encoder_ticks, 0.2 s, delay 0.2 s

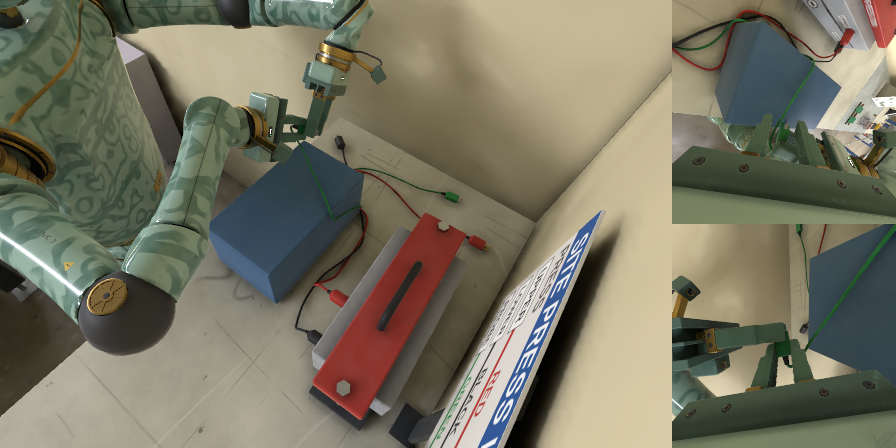R joints 102 45 -90 129 -148 61 -62, 500 -41 231, 63 55 -55, -23 -54 -81, 19. L joints 97 4 -69 53 150 -118 67, 528 -45 232, -32 -48 -82, -34 -74 57, 33. Torso joints 322. Base. Camera 513 -596 742, 7 54 -84, 100 -7 3
3208,2554,1026,3510,365,2745,1341,19,3151,2097,1263,2651,3760,708,2807,33,322,0,0,2048

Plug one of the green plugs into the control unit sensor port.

3253,2457,1008,3467,414,2876,1368,0,3150,2034,1328,2449,3718,610,2706,33,321,0,0,2048
